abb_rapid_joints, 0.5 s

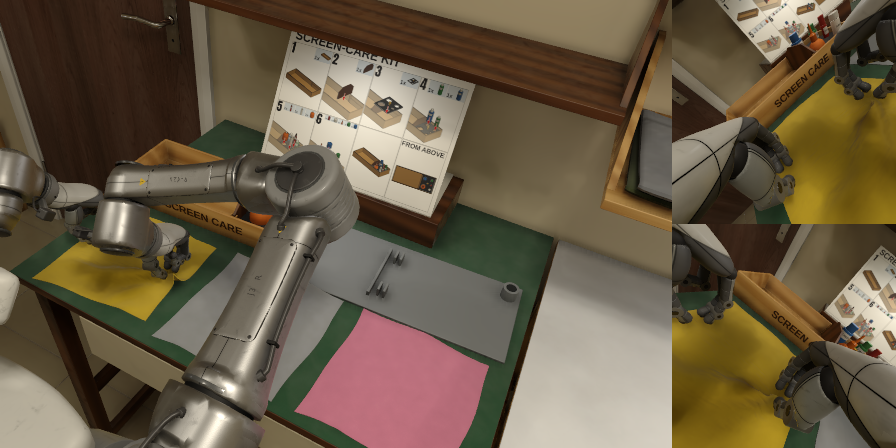R joints 110 26 -91 105 -112 74 -76, 514 103 15, 0 0 -100, 100 7 0, 10, tips 18 43 130, 25 70 134, 6 68 132, -11 44 67. L joints 35 79 -34 141 54 -73 57, 530 288 15, 0 0 -100, -97 24 0, 12, tips 17 -40 131, 25 -69 134, 7 -68 133, -11 -43 68. Torso joints 499. Base. Camera -63 -428 800, 72 24 -65, 39 -92 9
T_ROB_R: MoveAbsJ [109.6,25.9,-91.5,104.6,-111.5,74.5,-76.0], vmax, fine, tool0;
T_ROB_R: g_MoveTo 9.6;
T_ROB_R: Set_thumb [17.6,42.8,130.2];
T_ROB_R: Set_index [25.1,69.5,134.2];
T_ROB_R: Set_middle [6.3,67.5,132.5];
T_ROB_R: Set_ring [-11.1,43.7,67.3];
T_ROB_L: MoveAbsJ [34.6,78.5,-34.5,141.4,54.0,-72.7,56.9], vmax, fine, tool0;
T_ROB_L: g_MoveTo 12.3;
T_ROB_L: Set_thumb [17.1,-40.2,131.1];
T_ROB_L: Set_index [25.1,-69.3,134.1];
T_ROB_L: Set_middle [7.0,-67.9,133.1];
T_ROB_L: Set_ring [-10.7,-43.5,67.8];
Set_torso [499.3];
Set_base [0.0,0.0,0.0];

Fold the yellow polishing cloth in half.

T_ROB_R: MoveAbsJ [109.5,25.8,-91.6,104.6,-111.4,74.5,-76.1], vmax, fine, tool0;
T_ROB_R: g_MoveTo 5.4;
T_ROB_R: Set_thumb [16.2,44.2,130.6];
T_ROB_R: Set_index [24.5,64.3,133.7];
T_ROB_R: Set_middle [6.4,65.4,133.5];
T_ROB_R: Set_ring [-11.1,45.6,61.3];
T_ROB_L: MoveAbsJ [34.6,78.6,-34.6,141.2,54.1,-72.8,56.7], vmax, fine, tool0;
T_ROB_L: g_MoveTo 21.6;
T_ROB_L: Set_thumb [15.4,-34.1,133.7];
T_ROB_L: Set_index [24.9,-71.0,134.9];
T_ROB_L: Set_middle [6.9,-70.3,134.8];
T_ROB_L: Set_ring [-10.7,-43.5,71.5];
